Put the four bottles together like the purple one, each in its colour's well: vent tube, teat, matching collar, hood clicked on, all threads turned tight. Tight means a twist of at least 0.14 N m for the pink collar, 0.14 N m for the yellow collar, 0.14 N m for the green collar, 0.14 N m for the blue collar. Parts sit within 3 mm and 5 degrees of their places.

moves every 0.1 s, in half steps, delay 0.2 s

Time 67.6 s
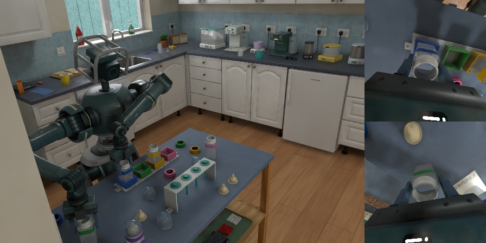C525 R400703459500600500597499526058e336637495 L421700546500600500565500576057e469610592

hold
hold
R500500500500500500496
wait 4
L500488500
L500472500
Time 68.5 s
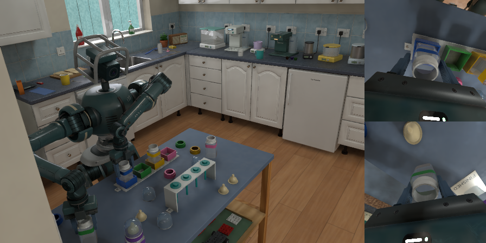C525 R400703459500600500597499526055e336637495 L421701546500600500565500576072e469610592

L500450500
R500498500 L500436500500502500500
R500486500 L507440498501508499500
R504472501499498499500 L518454498501514499470
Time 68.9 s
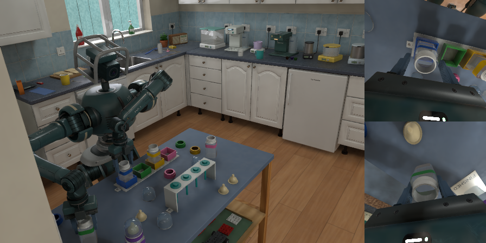C525 R400703459500600500597500526055e336637495 L421691546500600500566500575072e470606595

R517458508500492500500 L545470492501520501500e529496521
R538446515500488500500 L573480488501524501500e542506525
R564448528499488501500e543468491 L593490484500526500500e551516527
R580458543500488500500e556464489 L601496481500526500500e552520526
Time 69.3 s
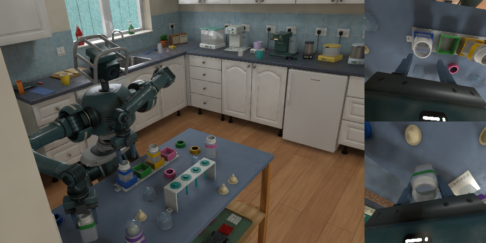C525 R402696460501600500595499530055e336636495 L428683545500600501574500567056e474604598

R584472557500486500500e559470491 L605496482500526500500e549522526
R583484567500486500500e559476491 L604496481500526500500e545524525
R576490574500486500500e556480494 L602496482500526500500e538524521
R571494580501486499500e554482497 L604496481500526500500
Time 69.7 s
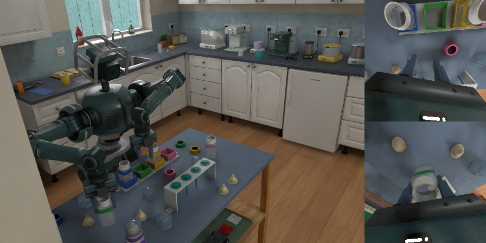C525 R422687472500600500591500541055e350628492 L453682540499600500587501549042e488610605

R565496586501488499500e554482500 L604496481500526500500
R558496590500488500500e552482502 L604494481500526500500
R550496597500486500500e550482505 L602494482501526499500
R543496598503486500500e550482507 L600494482500526497500
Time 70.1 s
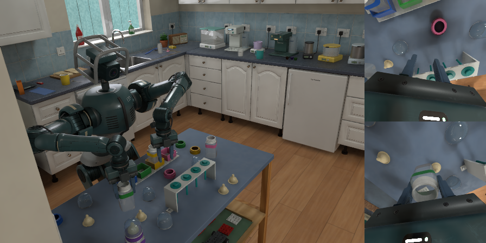C525 R437686491500600499587500549055e362623492 L477681536499600500595501531042e494616608

R535496599503488500500 L594498482499526499500
R528496603500488500500 L586502483500526500500
R521498605500486500500 L562512488500524500500
R514498607500486500500 L539520492500520500500
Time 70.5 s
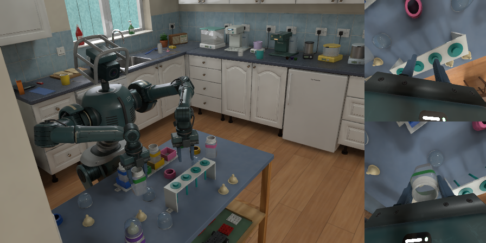C525 R444685510500600500582500557055e371620494 L496681532499600500599501514042e496620608

R505496607501488499500e546476520 L520520496499512499500
R497496608503488500500e545474522 L504516498
R486496606501486501500e544476523
R478498604500486500500 L500502500
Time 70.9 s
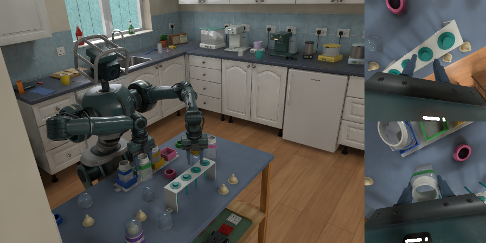C525 R446684537501600500575500566055e384615498 L503685531499600500600501502042e496626606

R471500595500488500500
R465504584501488501500
R468514563501488501500
R477520541501490499500
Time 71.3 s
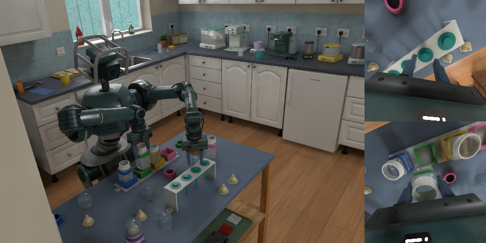C525 R441684556500600500569500572055e391611503 L503685531499600500600501502042e496626606

R488520519500494500500e512500505
R496516504e507500504
Re501500501
hold
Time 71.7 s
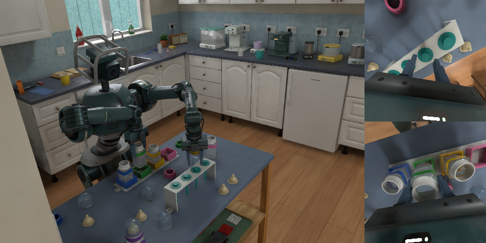C525 R437688563500600500564500576055e396611505 L503685531499600500600501502042e496626606

hold
hold
hold
R501512501 L501518499
R501524501 L501532496
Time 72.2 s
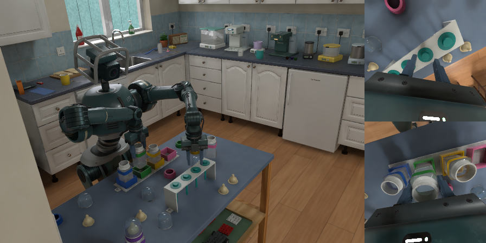C525 R437689563500600500564500576055e396611506 L503685531499600500600501502042e496626606

R501530499 L500532497
R500532497 L500522500501500501476
R500534500 L500512500
R500536500 L500508500
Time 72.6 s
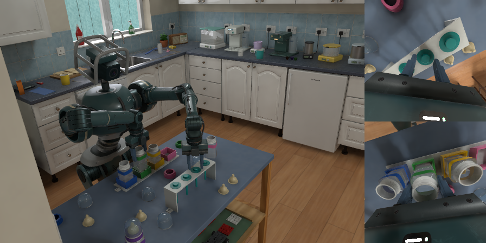C525 R437695563500600500564500576056e399614505 L503691530499600501600501502041e497629605

R500528500
R500518500501500499517
R500508500
hold
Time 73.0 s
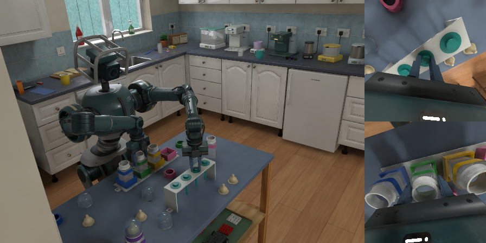C525 R437701563501600500564499577059e401617505 L503692530499600501600501502022e497630605

hold
hold
hold
R500486500 L500488500e496486499
R500470500 L500470500
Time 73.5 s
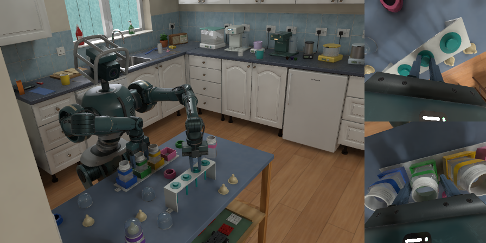C525 R437701563501600501564499576072e401617505 L503692530499600501600501502021e497630605

R499448501 L499442499
R499434499e473464506 L499422499
R495442490500506500500 L500414500
R488456478500514500470 L497420503
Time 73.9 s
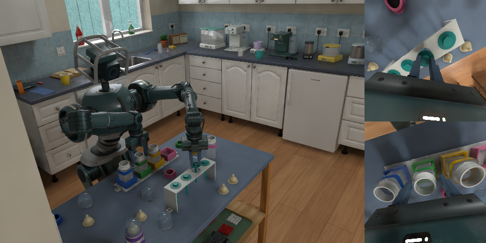C525 R437691563501600500564499576072e397612505 L503681530499600501600501502021e495624605

R476470449500518500500 L490436505
R468480422500520500500 L478454510
R468490404500522500500 L450470522e506464529
R478494396499524501500 L427482536e512458543
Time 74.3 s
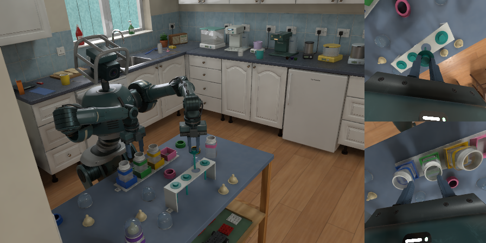C525 R432684553501600500574499568049e382611500 L501666532499600501600501502021e493618606

R493494394499524501500 L413490545e512464543
R509496392499524501500 L406492547e509470538
R526496394499522501500 L406492547e502470531
R544496400500522500500 L405494546
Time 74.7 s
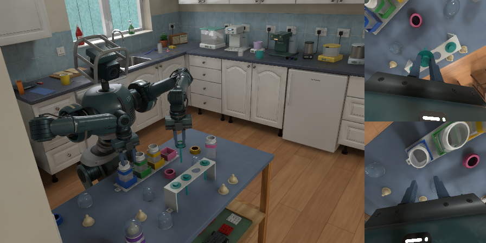C525 R430682530501600500585499553042e365617495 L483663541499600501600501502021e495609615

R562496413499524499500e531500501 L403494547
R577496424497524500500e554492506 L403494547
R590494439497522500500e577494510 L405492549
R601496454499522499500e591498515 L405492546
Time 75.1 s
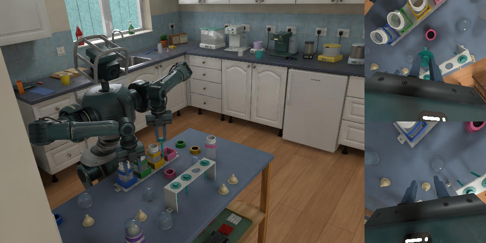C525 R442681510500600501593499537042e370618495 L462661551499600501600501502021e494603619

R609496472499522499500 L410496543
R611498487499522499500 L418500540
R606504502499524499500 L439512531
R600508512499524499500 L460528520e487494494
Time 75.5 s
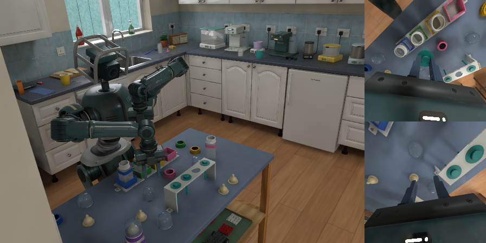C525 R462680502500600500597500523042e385618497 L444660560499600501600501502021e490598619

R579514514499520499500 L482548508e497504489
R555520514499516499500 L496564502e505516483
R529520510500510497500 L500564500
R510516504500504497500 L500552500
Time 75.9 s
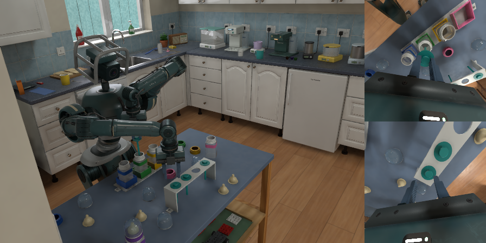C525 R481683504500600500600500505042e407622507 L437670564499600501600501502021e488598616

L500534500
R501502501 L500518500
L501508499
hold
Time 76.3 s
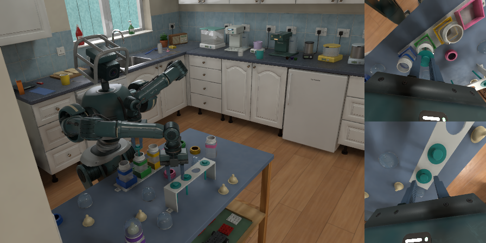C525 R482685504501600500600499503042e408623507 L437678564499600501600501502021e489602614

L500500500
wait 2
R496518499 L500528500
R491534498 L501552499499500499500
R494532497 L501544499
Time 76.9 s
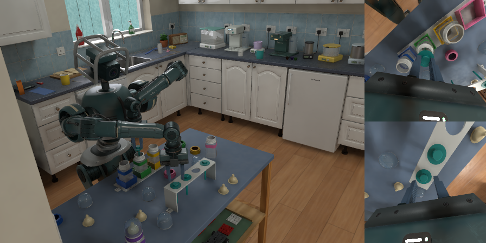C525 R482685504501600500600499503042e408623507 L437679564499600501600501502021e489602614

R499520499499500501476 L500520500500500500516
R500512500
R500508500500500500500 L500498500
hold
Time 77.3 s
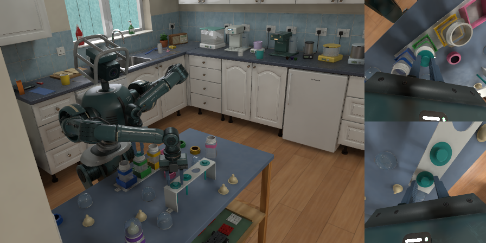C525 R481691504501600500600499503038e407625506 L437687564499600501600501502026e489605611

hold
hold
R500488500 L501488499500500500540
R500472500 L504478501500502500500e499486513
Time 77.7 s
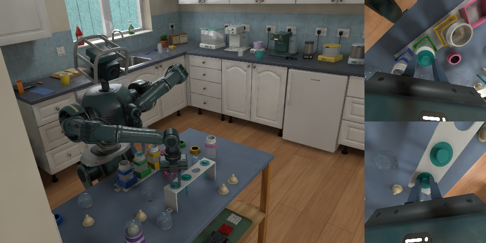C525 R481692504501600500600499503022e407626506 L437687564499600501600501502037e489605611

R500444500 L519474509500504500500
R500422500 L539476516500506500500
R501414501e499460516 L564484525500508500500
R500420503e500462518 L582492531500510500500
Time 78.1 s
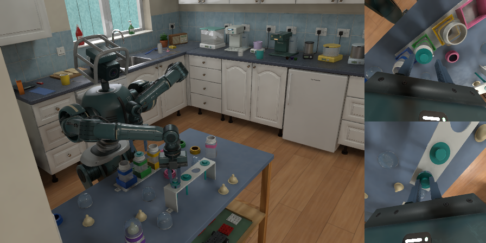C525 R481683504501600500600499503022e406621507 L440682565499600501600501500061e492603616

R493436507 L592498535500510500500
R479454514 L594498536500508500500
R456470528 L594498536500508500500e537518579
R434480543 L594500536501508499500e529518578
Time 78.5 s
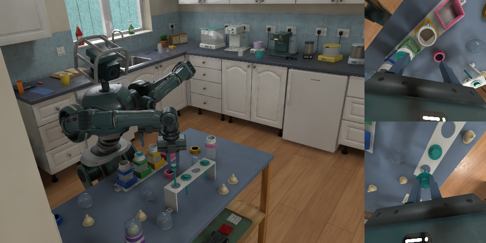C525 R480667505501600499600499503022e404614509 L458680572499600500600501493077e503607633

R421488555 L594498536501508499500e524522575
R415492558 L594498536500508500500e521526573
R414492560 L594498536500508500500e516526569
R412494561 L594500536501510499500e510524563
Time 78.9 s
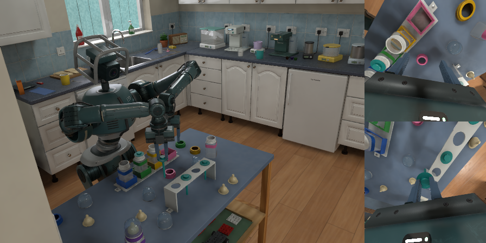C525 R465663515501600499600499504022e389608504 L479680580499600500599501486077e509612650

R411494563 L595500535501510499500e506524556
R412492561 L594498536500508500500e504524552
R412492561 L594498536499508499500e502522545
R412494561500500503500 L592500535500508497500e501518538
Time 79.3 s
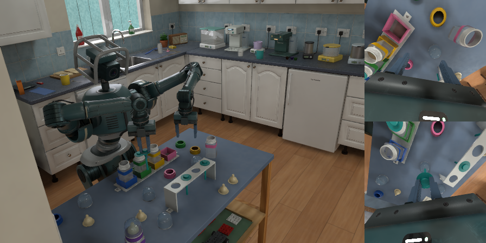C525 R449662527502600499600498504022e378605502 L498680587499600500598501480077e510617661

R418496558 L585502531501508499500
R428500550 L577506529501510499500
R445512537 L556514521500508500500
R464528524e484502499 L535522512500506500500
